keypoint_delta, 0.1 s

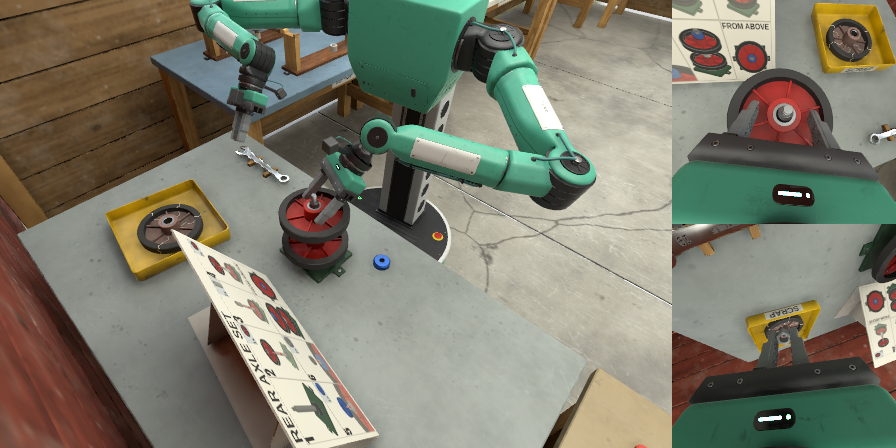R -251 600 876, -28 78 -56, 71 -23 -67, 18. L -37 597 609, -62 75 -24, -37 0 93, 72. Base. Camera 764, 1 73 68, 100 -2 0

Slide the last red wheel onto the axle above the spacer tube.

R500500500513496488487504512 L501499500499500500500500500 B500500500
